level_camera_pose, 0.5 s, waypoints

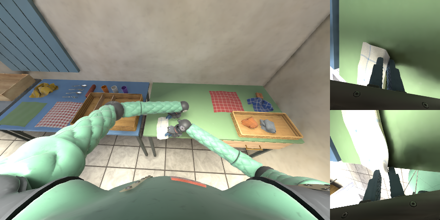R 18 842 385, -57 82 3, 82 58 -3, 16. L 24 842 554, -58 82 2, 82 58 -4, 10. Base. Head 0 52. Camera 1668, 0 79 61, 100 0 0
R504710346443582503582558497016 L506711389442582502582558496010 B500500500 E500500

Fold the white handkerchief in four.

R514703346439579503579561496030 L515702388439579502579561496030 E501500
